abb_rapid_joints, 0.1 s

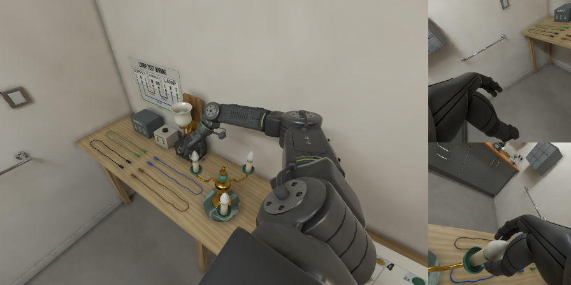R joints 40 73 -50 78 115 -62 -70, 481 -432 1064, -1 1 -100, 53 85 1, 38, tips 12 14 105, 20 64 105, 5 65 105, -8 34 55, -18 33 50. L joints 3 96 -32 132 45 -31 71, 403 300 1098, 0 -27 -96, -100 -1 0, 65, tips 13 -1 104, 20 -78 106, 5 -78 105, -8 -34 55, -18 -33 50. Torso joints 917. Base. Head -53 41. Camera 104 -67 1595, 45 -60 -66, -79 -61 0
T_ROB_R: MoveAbsJ [39.9,73.3,-50.4,77.6,115.2,-61.7,-69.8], vmax, fine, tool0;
T_ROB_R: g_MoveTo 38.0;
T_ROB_R: Set_thumb [12.3,14.1,104.6];
T_ROB_R: Set_index [20.4,64.4,104.9];
T_ROB_R: Set_middle [5.4,65.0,105.1];
T_ROB_R: Set_ring [-8.0,34.2,55.2];
T_ROB_R: Set_little [-17.8,32.5,49.9];
T_ROB_L: MoveAbsJ [3.0,96.2,-31.6,131.6,44.7,-30.9,70.8], vmax, fine, tool0;
T_ROB_L: g_MoveTo 65.0;
T_ROB_L: Set_thumb [12.8,-0.5,104.5];
T_ROB_L: Set_index [20.0,-78.1,105.5];
T_ROB_L: Set_middle [4.9,-78.2,105.2];
T_ROB_L: Set_ring [-8.5,-34.2,55.2];
T_ROB_L: Set_little [-17.6,-33.1,49.7];
Set_torso [916.7];
Set_base [0.0,0.0,0.0];
Set_head [-52.6,41.3];

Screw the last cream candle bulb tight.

T_ROB_R: MoveAbsJ [39.9,73.2,-50.5,77.6,115.0,-61.7,-69.7], vmax, fine, tool0;
T_ROB_R: g_MoveTo 32.3;
T_ROB_R: Set_thumb [12.3,19.1,104.6];
T_ROB_R: Set_index [20.4,60.4,104.9];
T_ROB_R: Set_middle [5.5,60.0,105.1];
T_ROB_R: Set_ring [-8.1,34.2,55.1];
T_ROB_R: Set_little [-17.4,32.5,49.2];
T_ROB_L: MoveAbsJ [3.0,96.2,-31.5,131.6,44.8,-31.0,70.6], vmax, fine, tool0;
T_ROB_L: Set_thumb [12.8,-0.8,104.5];
T_ROB_L: Set_index [20.0,-77.4,105.4];
T_ROB_L: Set_middle [4.9,-78.4,105.3];
T_ROB_L: Set_ring [-8.5,-34.3,54.9];
T_ROB_L: Set_little [-17.3,-33.1,49.7];
Set_base [-0.1,0.0,0.0];
